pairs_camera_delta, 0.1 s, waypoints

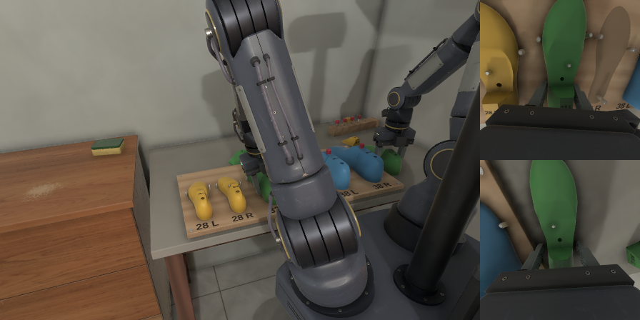R 504 6 941, 3 87 49, 100 -5 2, 65. L 80 77 801, 23 82 53, 93 -34 13, 49. Base. Camera 499, -3 -87 -49

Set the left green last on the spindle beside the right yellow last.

R: position x=+0 y=+1 z=+0 rotation rx=+0.5 ry=-0.3 rz=-0.2 grip=-47 | L: position x=+0 y=+0 z=+0 rotation rx=+0.2 ry=-0.1 rz=+0.1 grip=+14 | base forward=+0 left=+0 turn_left=+0.0
